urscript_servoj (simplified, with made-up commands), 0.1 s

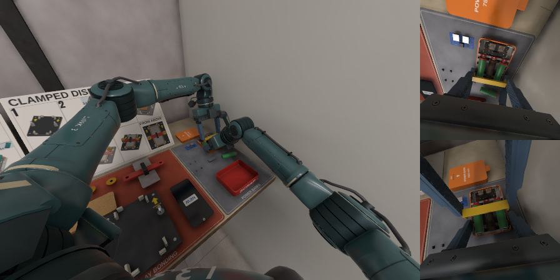R joints 67 -15 -62 54 53 -60 -3, 559 232 18, 32 59 -74, 88 -48 1, 79. L joints 101 35 -106 57 -62 90 -99, 571 253 63, -13 -24 -96, 88 -48 0, 74. Torso joints 313. Base. Head 25 36. Camera 106 36 396, 74 35 -58, 43 -90 0
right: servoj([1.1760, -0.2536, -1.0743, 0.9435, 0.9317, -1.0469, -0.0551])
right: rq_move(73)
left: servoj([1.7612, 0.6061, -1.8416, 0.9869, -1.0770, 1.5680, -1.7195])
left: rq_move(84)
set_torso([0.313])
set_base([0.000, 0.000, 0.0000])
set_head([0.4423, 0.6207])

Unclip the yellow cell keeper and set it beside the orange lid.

right: servoj([1.1879, -0.2702, -1.0758, 0.9102, 0.9383, -1.0722, -0.0611])
right: rq_move(99)
left: servoj([1.7635, 0.6023, -1.8398, 0.9781, -1.0753, 1.5754, -1.7229])
left: rq_move(111)
set_torso([0.312])
set_base([0.000, 0.000, -0.0001])
set_head([0.4404, 0.6198])
